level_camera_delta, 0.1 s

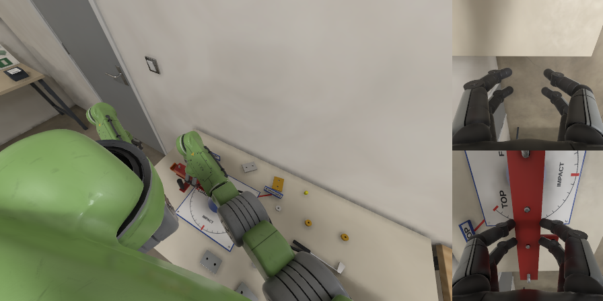R -126 698 367, 0 100 -1, -52 -1 -85, 37, tips 18 -26 146, 18 27 146, -18 27 146, -18 -26 146. L -473 672 491, 0 100 0, -54 0 -84, 51, tips 19 34 146, 18 -34 147, -18 -34 147, -18 34 146. Base. Camera 865, 0 80 61, 100 0 0

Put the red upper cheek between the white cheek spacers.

R500505500500500500485t500525490i500464484m500465485r500534486 L500500500500500500501t500500500i500499500m500500500r500500500 B500500500
